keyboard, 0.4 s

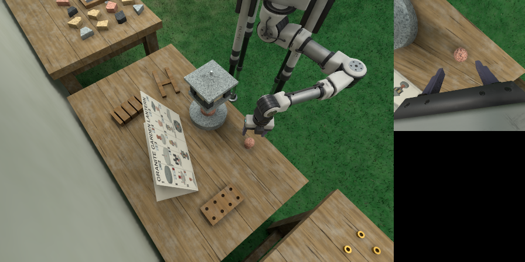R 253 899 457, -1 100 1, 100 1 -8, 74. Base. Camera 1042, 0 89 46, 100 0 0

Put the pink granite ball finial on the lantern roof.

> f36
